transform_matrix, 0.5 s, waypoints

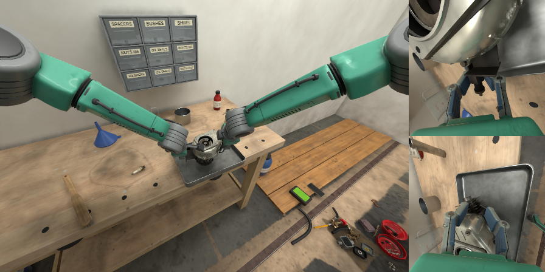R 604 -81 995, 55 8 -83, -82 -12 -55, 35. L 573 102 964, 56 3 -83, -82 -15 -55, 22. Base. Head 0 40. Camera 127 6 1429, 76 0 -65, 0 -100 0
right matrix: 0.150 -0.823 0.548 0.604 -0.989 -0.124 0.084 -0.081 -0.001 -0.554 -0.832 0.995; gripper: 0.035
left matrix: 0.138 -0.820 0.555 0.573 -0.989 -0.148 0.027 0.102 0.060 -0.553 -0.831 0.964; gripper: 0.022
base: 0.000 0.000 0.000
head: 0.000 0.700

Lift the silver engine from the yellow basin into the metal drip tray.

right matrix: 0.145 -0.825 0.546 0.600 -0.988 -0.093 0.123 -0.064 -0.051 -0.557 -0.829 0.995
left matrix: 0.116 -0.814 0.569 0.571 -0.988 -0.155 -0.021 0.085 0.105 -0.559 -0.822 0.967; gripper: 0.000
